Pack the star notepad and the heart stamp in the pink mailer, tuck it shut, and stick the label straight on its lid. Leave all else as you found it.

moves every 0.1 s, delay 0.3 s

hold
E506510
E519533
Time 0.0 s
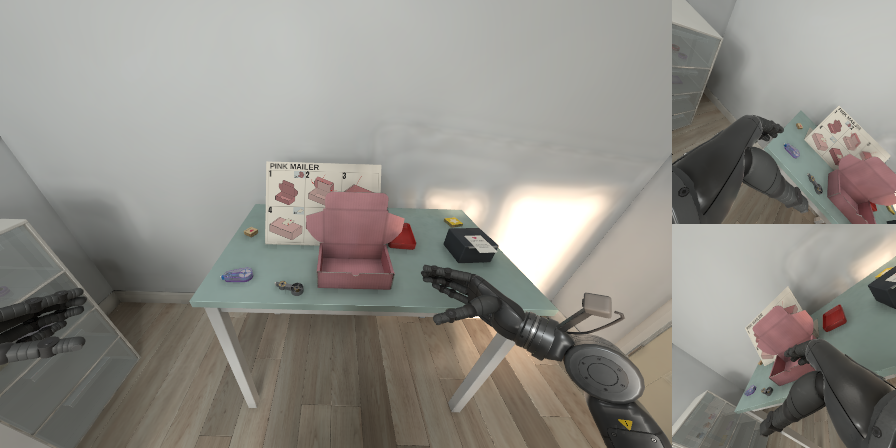C532 R549583325403515519519499598096t515488623i521606624m504606625r487607622l472604602e602623229 L408572304570528565570490429096t515512623i521394624m504394625r487393622l472396602e396625216 E489524

E534558
E541570
E534558
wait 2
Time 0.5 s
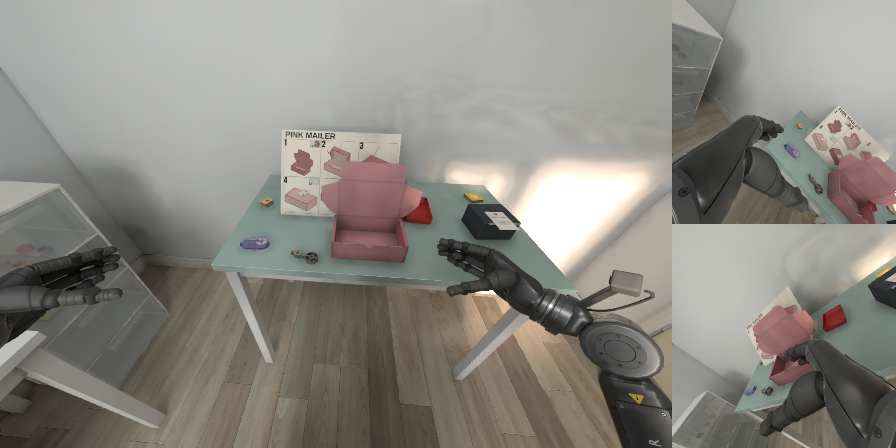C543 R560580321406515530530499595096t515488623i521606624m504606625r487607622l472604602e601619219 L418568315577528557561490422096t515512623i521394624m504394625r487393622l472396602e395621230 E496535

hold
hold
hold
hold
hold
B502498500
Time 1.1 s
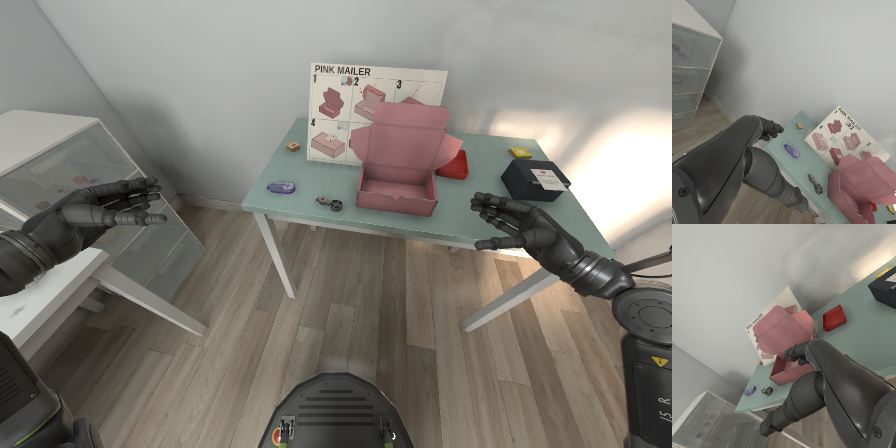C550 R566578317408515537537499593096t515488623i521606624m504606625r487607622l472604602e600617213 L424566322581528551556490418096t515512623i521394624m504394625r487393622l472396602e396619238 E500542

B510492501
B520484502
B530477503
B538470504
B544465505
L501499500 B547462505
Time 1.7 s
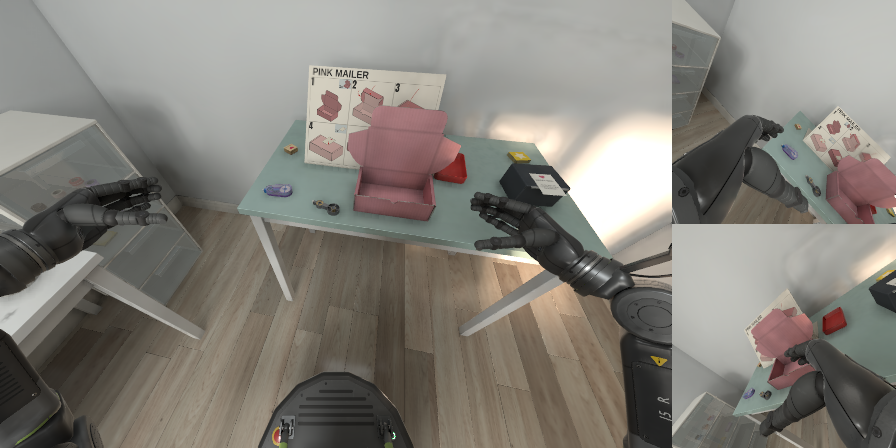C550 R566577318408515537537498593096t515488623i521606624m504606625r487607622l472604602e601617215 L424566323581528552556490418096t515512623i521394624m504394625r487393622l472396602e397619240 E500542

B548462505
B548462505
B544465505
B538470504
B530476503
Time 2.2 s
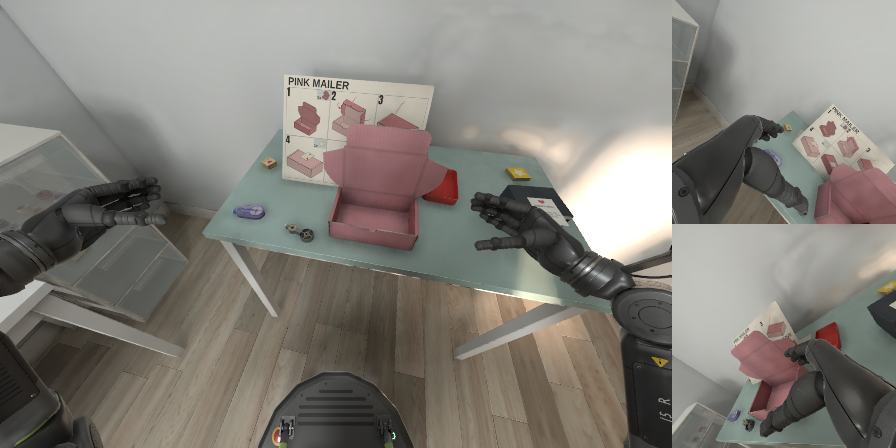C550 R566578317408515537537499593096t515488623i521606624m504606625r487607622l472604602e600617213 L424566322581529551556490418096t515512623i521394624m504394625r487393622l472396602e395619238 E500542

R497497498 B521483502
B511492501
hold
hold
hold
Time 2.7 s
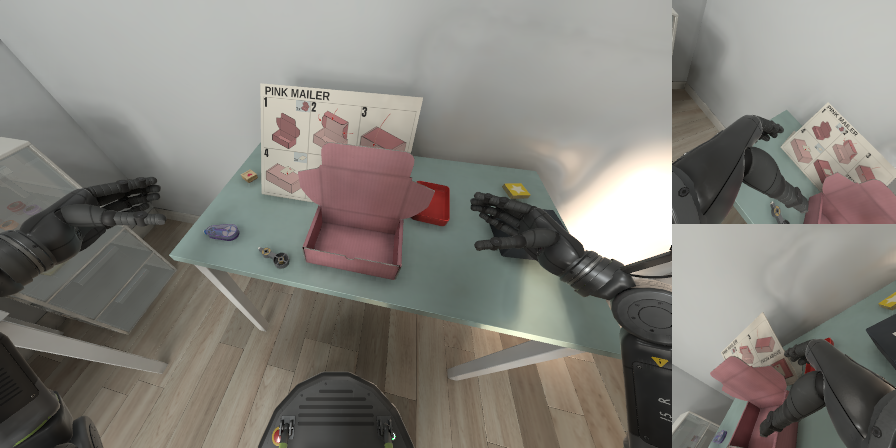C550 R565578317408515536537499593096t515488623i521606624m504606625r487607622l472604602e599617212 L423566322581529551556490418096t515512623i521394624m504394625r487393622l472396602e394619237 E500542

hold
hold
hold
R500499500
hold
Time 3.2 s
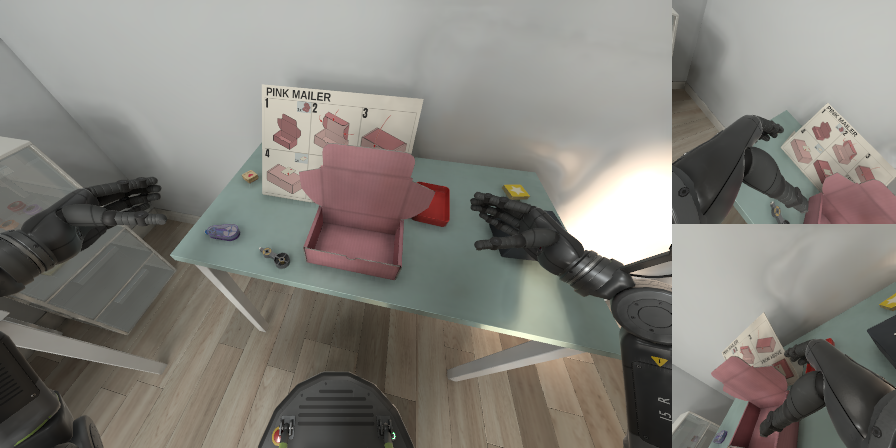C550 R566578318408515536537499593096t515488623i521606624m504606625r487607622l472604602e600617213 L424566322581528551556490418096t515512623i521394624m504394625r487393622l472396602e396619238 E500542

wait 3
Ri499500500m500491500r500498500
Ri497500500m500470494r500475500l501490505
Ri495500500m501447474r501445484l504460505
Ri495500500m502449453r502441459l507438483
Rm502470457r502462446l506448457
Rr501487462l503476456
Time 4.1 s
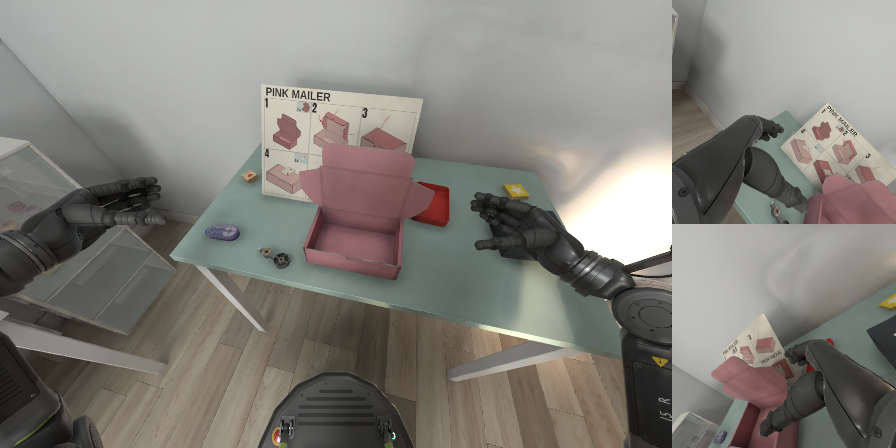C550 R566577317408515537537499593092t515488623i519606624m504585622r487591622l472598605e600617213 L424566322581528551556490418096t515512623i521394624m504394625r487393622l472396602e396619238 E500542

Rr501499484l500498473
Rm500500498r501500496l500500493
Rl501500498
Rr500500499l501500498
Rl501500498 Li499500500m500510500r500504501
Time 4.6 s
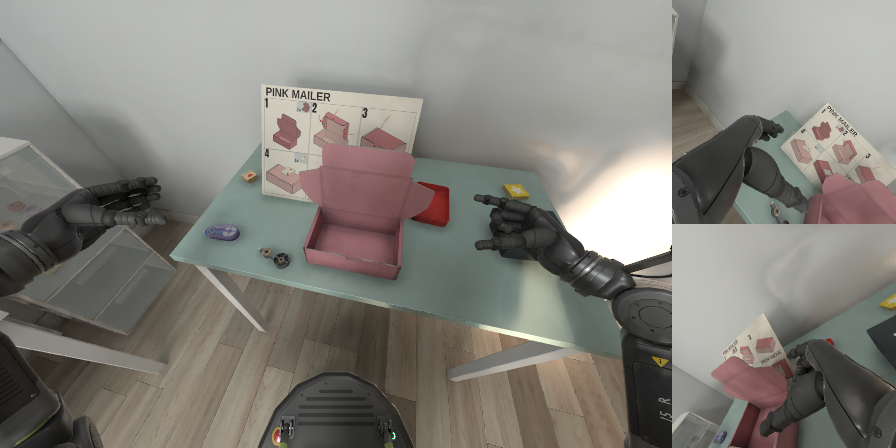C550 R566577317408515537537499593072t515488623i515605624m506543575r490540567l478539562e600617213 L424566322581528551556490418096t515512623i521394624m504394625r487393622l472396602e396619238 E500542

Rl500500499 Li497500500m500534493r500524499l501512505
Li495500500m501555471r501558481l505543504
Li495500500m502549457r502559455l507563480
Lm502527462r502538451l505550456
Lm501508480r502511468l503522458
Lm500502493
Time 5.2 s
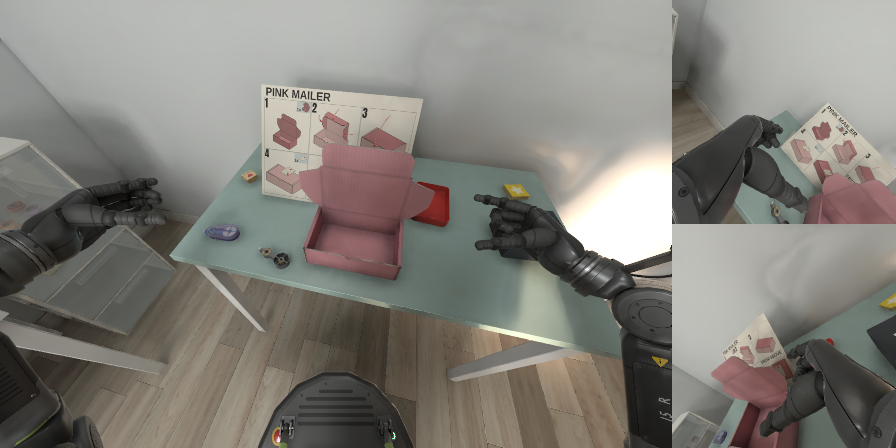C550 R566577317408515537537499593072t515488623i515605624m506544574r490540566l479538560e600617213 L424566322581528551556490418079t515512623i517395624m505441608r487438613l475425609e396619238 E500542

Lm500500495
Lm500500496r500500498l501500498
Lr500500498l500500498
R500498501500500501500 Lr500500498l500500498
R500496502500500504500 Lm500500499r500500498
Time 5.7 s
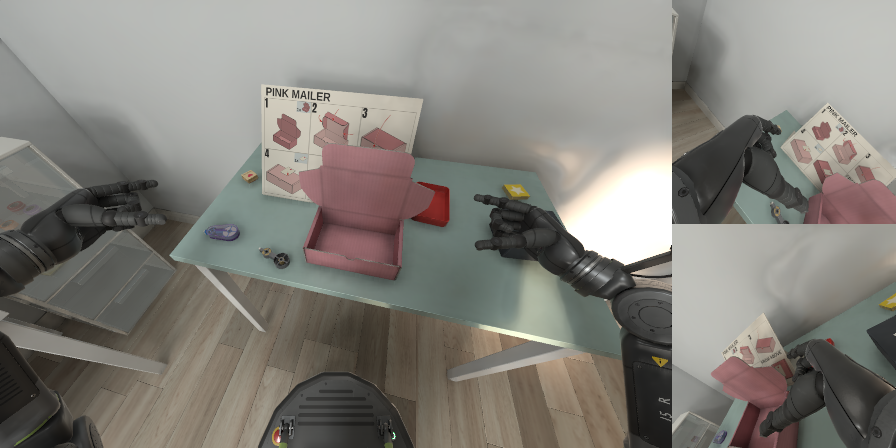C550 R566577317408515537537499593072t515488623i515605624m506544574r490540566l479538560e600617213 L424566322581528551556490418072t515512623i515395624m506457576r490461571l479462563e396619238 E500542

R499492504499500508500e501500504 Lr500500498l500500499
R499487507499500512500e503499506 Ll500499499
R500483509499499516500e503499509 Lr500499499
R501480510498499520500e502500510 Lr500499499
R502477511497498523500e502500512
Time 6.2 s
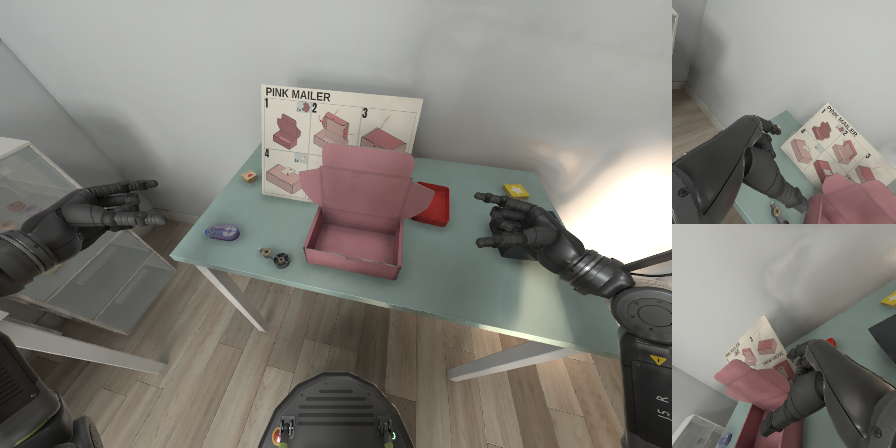C550 R566575318407508536537502593072t515488623i515605624m506544574r490540566l479538560e601617215 L424566322581528551556490418072t515512623i515395624m506457574r490461567l479462561e396619238 E500542

R504474513496497527500e503500514
R507471515495497531500e503499516
R510469516494496534500e503499517
R513468517493495537500e504498518
R517468520492493541500e504497520
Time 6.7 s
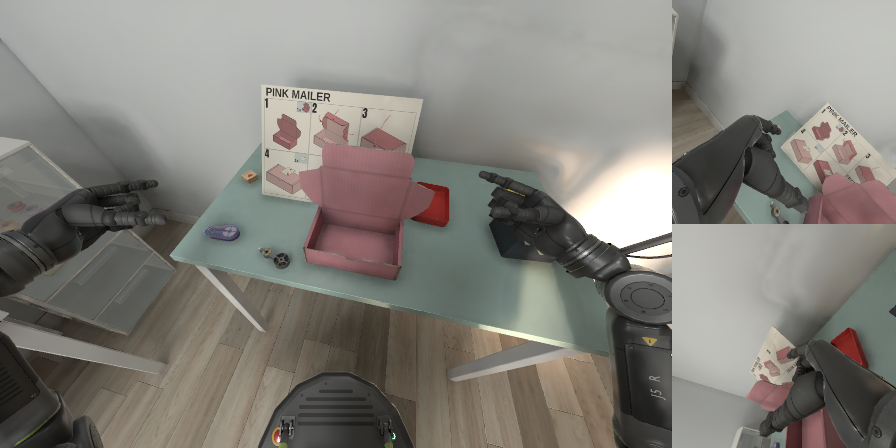C550 R567562324410471534529519594072t515488623i515605624m506544574r490540566l479538560e602617222 L424566322581528551556490418072t515512623i515395624m506457574r490460566l479461560e396619238 E500542

R521470522491491544500e504496522
R526472524490490546500e505495522
R529476527489489548500e506493523
R532480529489487549500e506492523
R534485531489486551500e506490524
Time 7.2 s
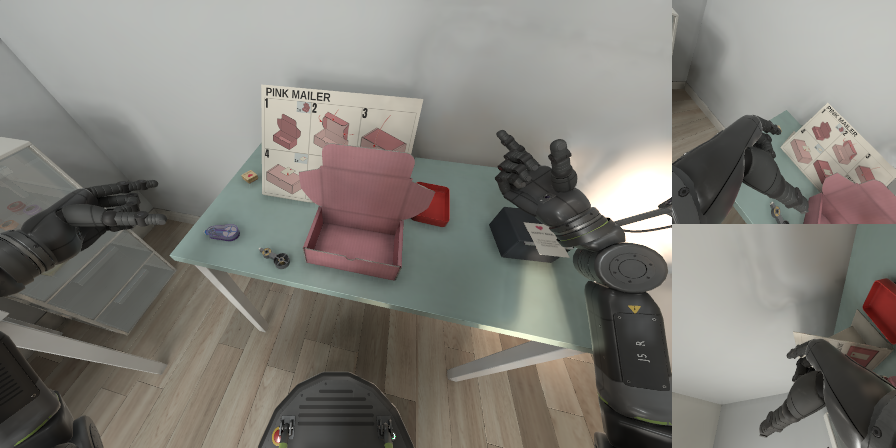C550 R577544334447421531494540591072t515488623i515605624m506544574r490540566l479539560e605615232 L424566322581529551556490418072t515512623i515395624m506457574r490460566l479461560e396619238 E500542

R536490533488485553500e506489524
R536496535488485555500
R535502536489485555500
R533508536490485555500
R531513535491486556500e507484522
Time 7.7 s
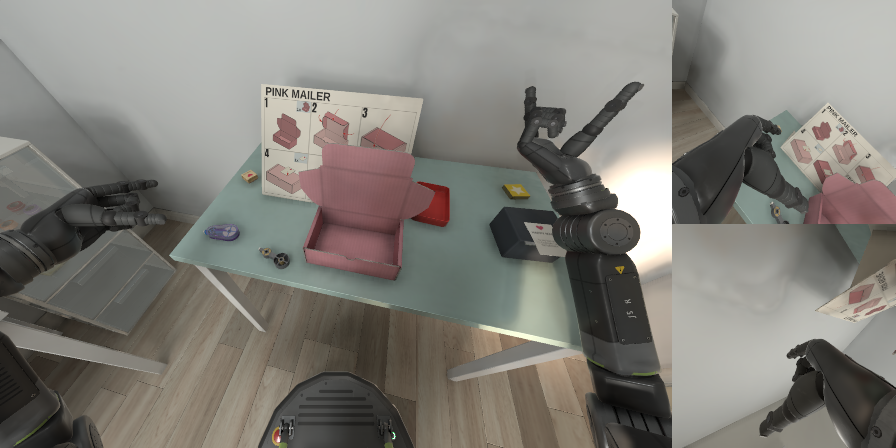C550 R598535350520412543440523576072t515488623i515605624m506544574r490540566l479539560e608610245 L424566322581529551556490418072t515512623i515395624m506457574r490460566l479461560e395619238 E500542

R529518534491488557500e509481520
R527521532493491557500e509479519
R524523528494493556500e507480519
R522524524496496556500e507480517
R520525521497498554500e507479516
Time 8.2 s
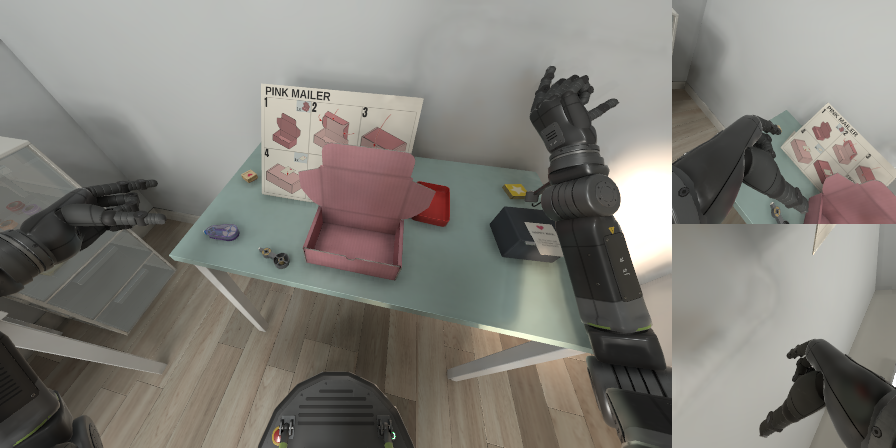C550 R617544369571470564430461560072t515488623i515605624m506544574r490540566l479539560e611602256 L424566322581529551556490418072t515512623i515395624m506457574r490460566l479461560e395619238 E500542

R518523516498502552500e506479514
R516523512499505551500e506479513
R515521508500508548500e506479512
R515520504500510545500e505480511
R514518501501513542500e505481509
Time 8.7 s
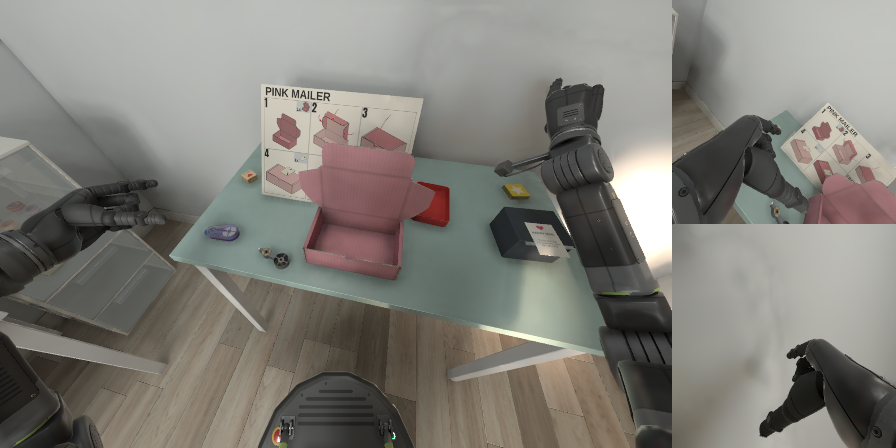C550 R628560380562542566492420559072t515488623i515605624m506544574r490540566l479539560e614591264 L424566322581529551556490418072t515512623i515395624m506457574r490460566l479461560e396619238 E500542

R513516498501515539500e505481508
R513514495501516536500e504482507
R512511493501517533500e504483506
R511510491501518529500e503485505
R511509490501518526500e503486504
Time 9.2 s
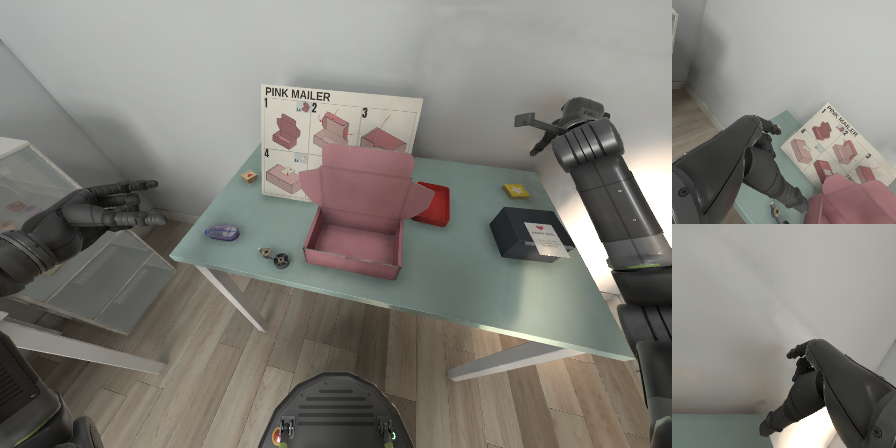C550 R634572381527576559562439549072t515488623i515605624m506544574r490540566l479539560e617582269 L424566322581529551556490418072t515512623i515395624m506457574r490460566l479461560e395619238 E500542

R510506490501518523500e503487503
R509506490501516520500e503488503
R507505490501515517500e502490502
R506503490500513514500e501491502
R505502491500511511500e501493502
